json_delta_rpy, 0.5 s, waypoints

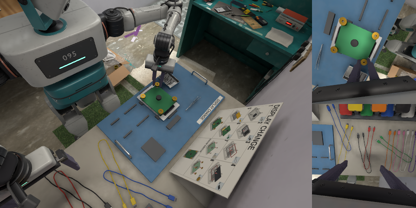R 459 -241 1059, 0 0 -100, 0 -100 0, 128. L 299 309 929, 0 0 -100, -79 -61 0, 23. Base. Camera 661 -81 1598, -35 39 -85, 65 76 8

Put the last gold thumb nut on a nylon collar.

{"right": {"position": {"x": 0.2, "y": -0.1, "z": -0.1}}, "left": {"position": {"x": 0.5, "y": -0.8, "z": -1.1}, "rotation": {"roll": 0.1, "pitch": 0.0, "yaw": -68.1}, "grip": 0.11}}
